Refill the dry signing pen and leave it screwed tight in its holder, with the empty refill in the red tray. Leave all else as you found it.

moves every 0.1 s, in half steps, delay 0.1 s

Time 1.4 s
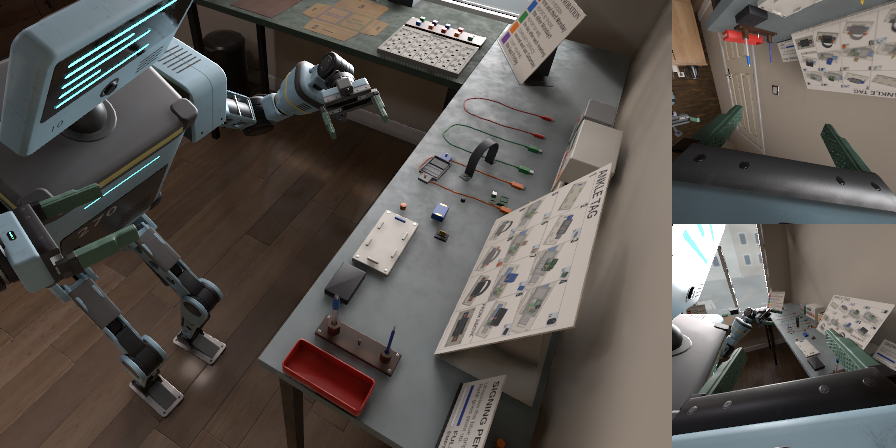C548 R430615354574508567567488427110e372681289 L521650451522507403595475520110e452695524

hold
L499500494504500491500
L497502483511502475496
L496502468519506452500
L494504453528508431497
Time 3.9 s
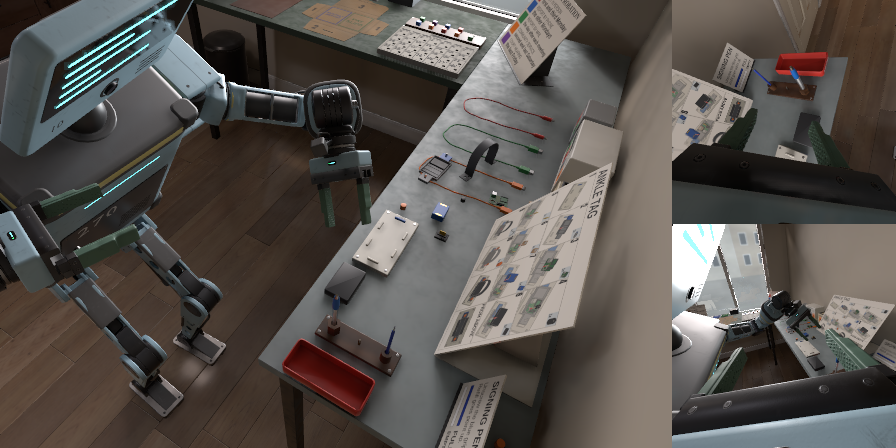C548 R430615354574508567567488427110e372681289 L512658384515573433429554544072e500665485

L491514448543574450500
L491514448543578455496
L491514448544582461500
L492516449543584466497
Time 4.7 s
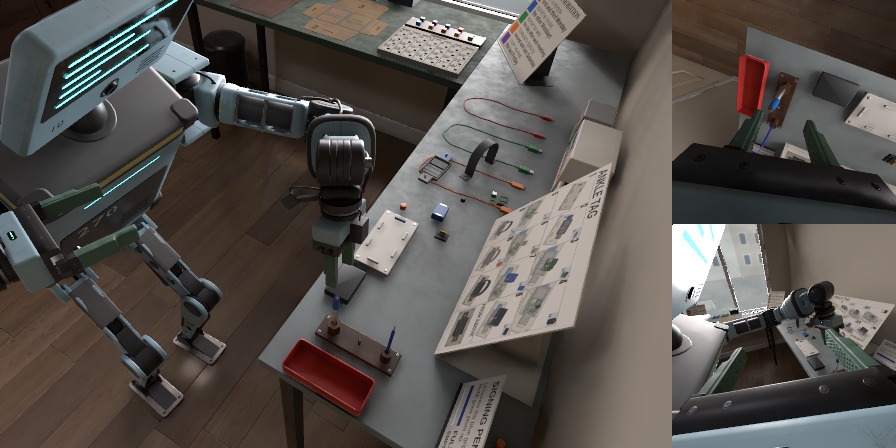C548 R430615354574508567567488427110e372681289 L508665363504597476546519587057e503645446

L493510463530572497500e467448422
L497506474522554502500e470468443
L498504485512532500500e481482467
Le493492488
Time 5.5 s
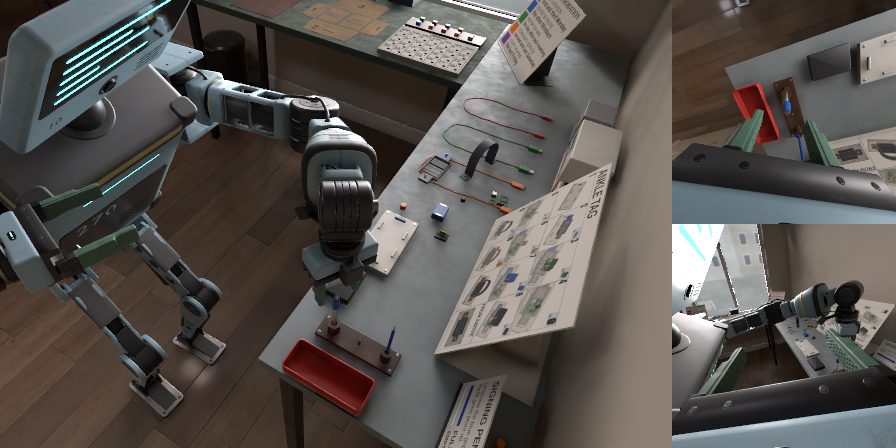C548 R430615354574508567567488427110e371681290 L507667354500600500588500547055e496632428

L501518506500498500482
L502534508
L501546506500500500488
L500546504
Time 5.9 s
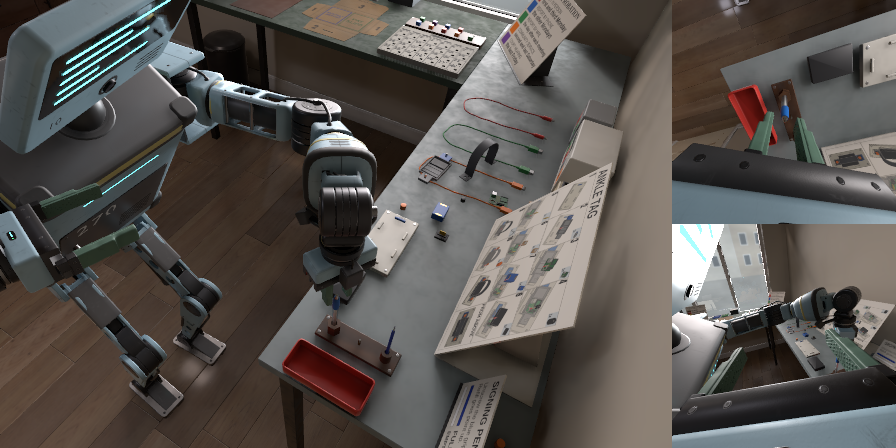C548 R430615354574508567567488427110e371681289 L507672355500600500588500548023e497635429

L501534502
L500520500
L500512500
hold
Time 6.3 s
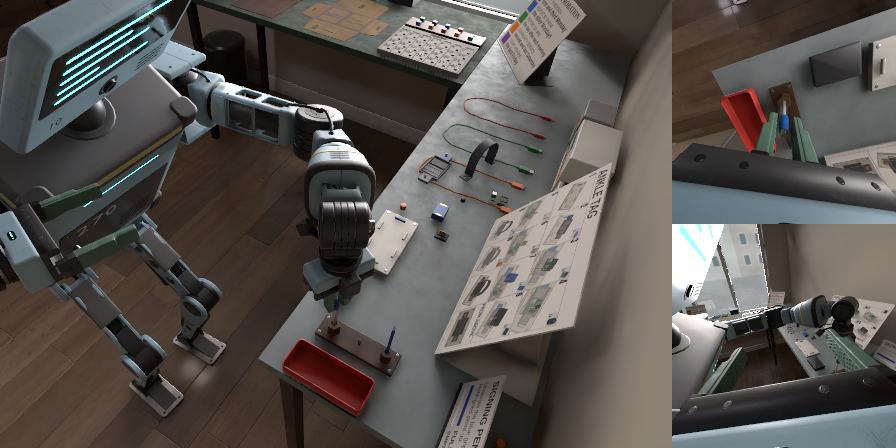C548 R430615354574508567567488427110e371681289 L507679356500600500588500548020e498639431

hold
L500500500500500500488
hold
hold
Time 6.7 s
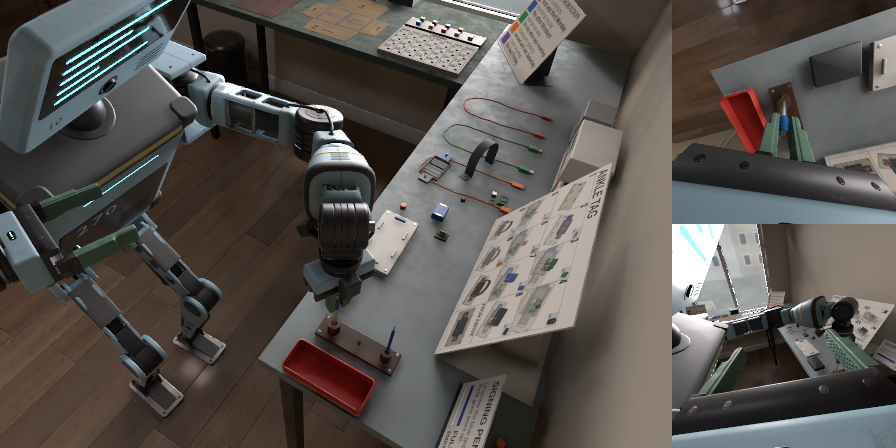C548 R430615354574508567567488427110e371681289 L507679356500600500588500548013e498639431

hold
hold
L500500500500500500495
L500500500500500500504
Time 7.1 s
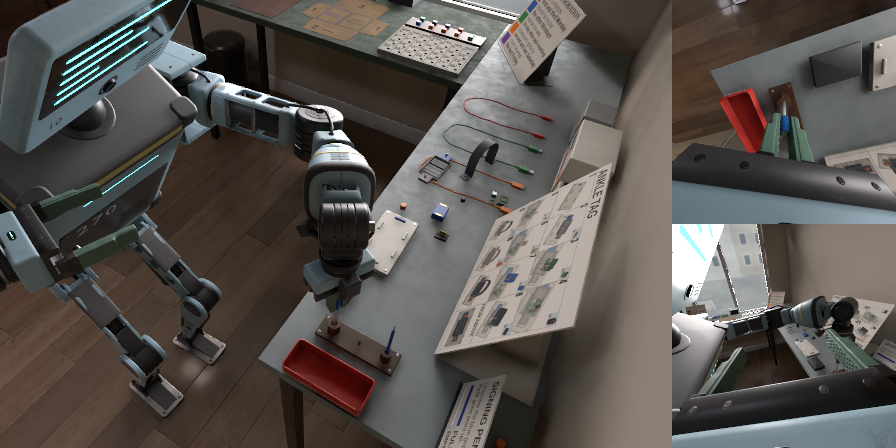C548 R430615354574508567567488427110e371681289 L507679356500600500588500548013e498640431

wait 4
L500500500500454500500e501496502
L500500500501408502500
L500500500501392502500
L502498499500390500500e500496500
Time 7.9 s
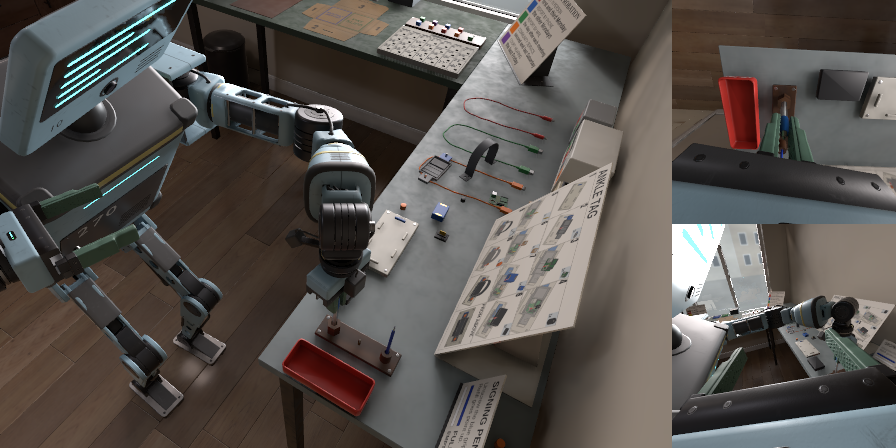C548 R430615354574508567567488427110e372681289 L507679355500600501559500580013e498639431

L503498501500388500500
L503498501500388500500
L503500501500390500500
L500500500500390500500
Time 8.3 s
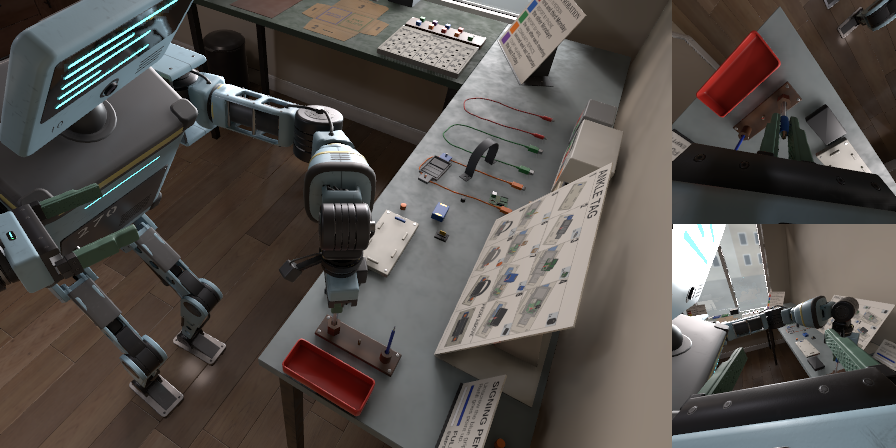C548 R430615354574508567567488427110e372681289 L507679355500600500480500598013e498640431

L500500500500390500500e500498500
L500500500500390500500
L501498502500390500500
L501498502501390502500
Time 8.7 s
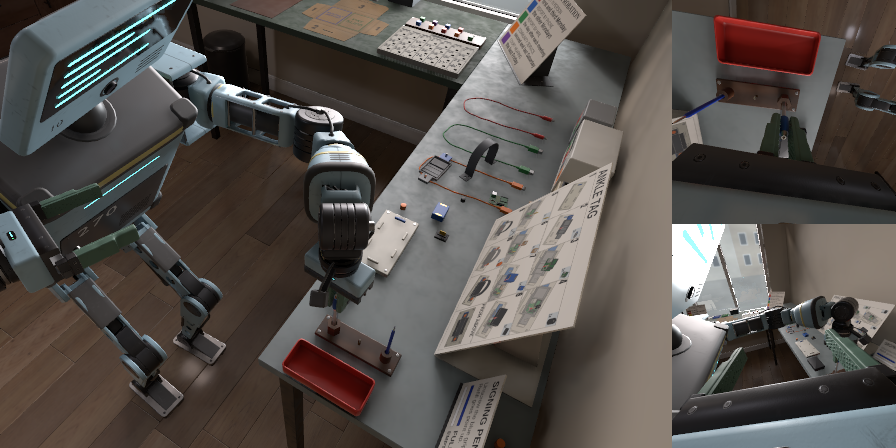C548 R430615354574508567567488427110e372681289 L507679356500600500414500551013e498640431

L502500499501390502500e498502501
L500500500500390500500
L500500500500390500500
L500500500500388500500e500500504
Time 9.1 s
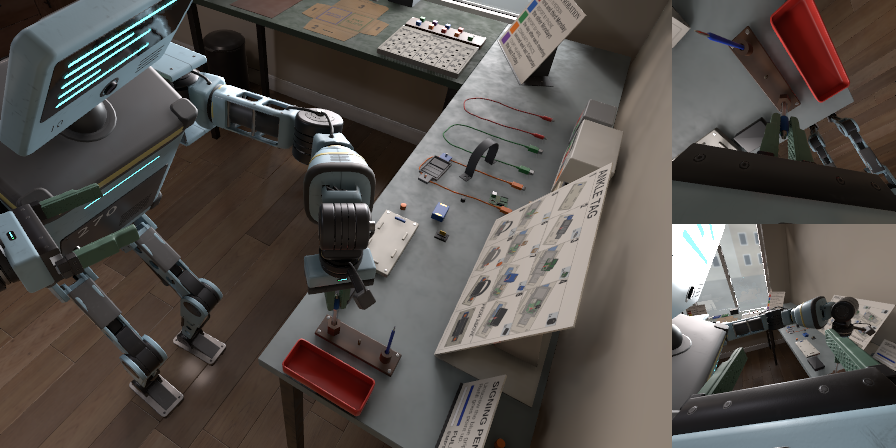C548 R430615354574508567567488427110e372681289 L507679356500600500404500472013e498641430

L500500500500390500500
L500500500498390501500
L500500500498390501500
L500500500501390502500e499500498
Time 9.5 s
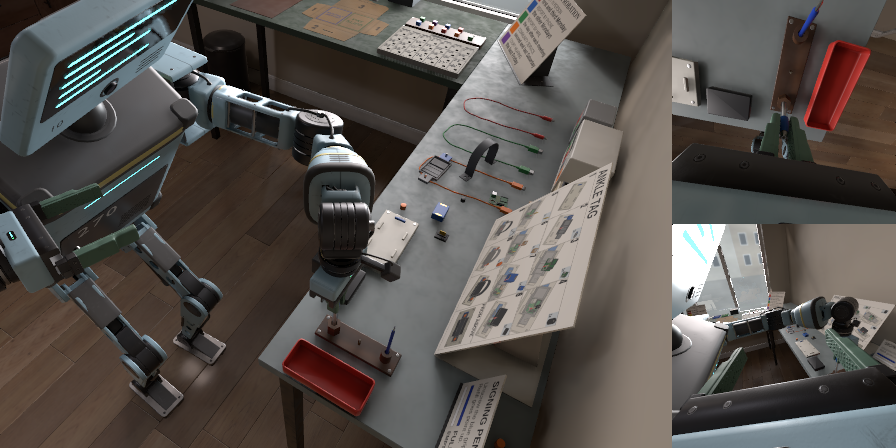C548 R430615354574508567567488427110e372681289 L507679356500600500447500415013e498642430

L502500499501390502500
L500500500500388500500
L500500500500388500500e500502504
L500500500498390501500e503488505
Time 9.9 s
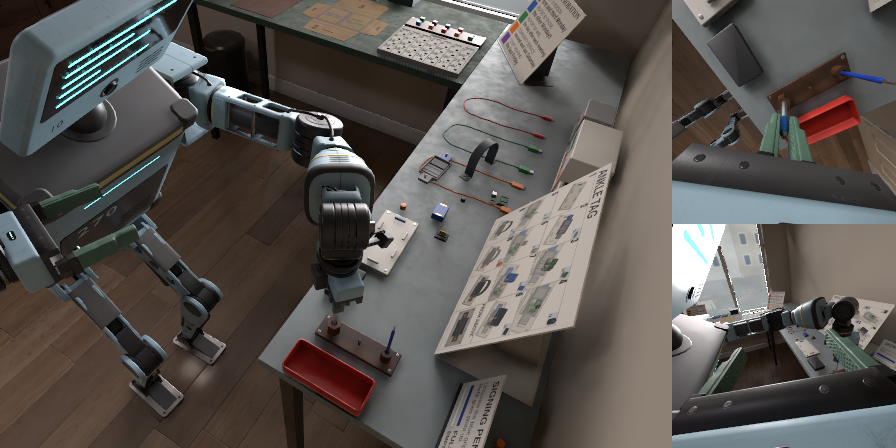C548 R430615354574508567567488427110e372681289 L507679356500600501537501407013e497643430

L502500499498390501500
L500500500500406500510e501496502
L500500500500482500508
L502498499500564500500
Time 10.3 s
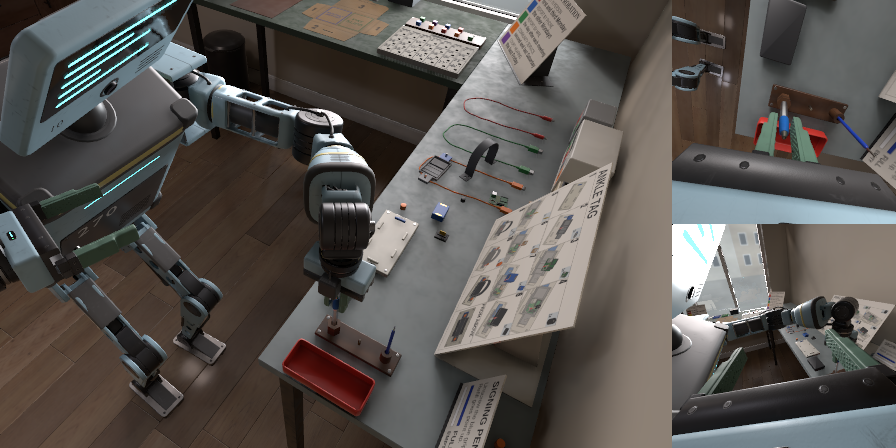C548 R430615354574508567567488427110e372681289 L507679356500600500588500452023e498641430

L502498499499604498500
L500500500499610498500e501496502
L498502501500610500500
L500500500500612500500
